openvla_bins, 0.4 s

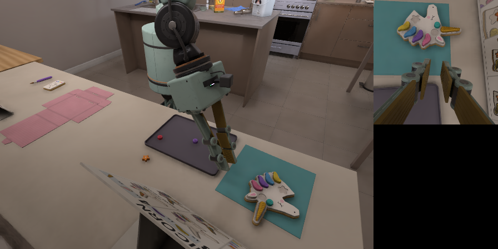R 102 90 530, 36 89 29, -68 46 -58, 23. Camera 486, 0 -78 -62

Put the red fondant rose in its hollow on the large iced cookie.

70 99 166 124 151 143 33
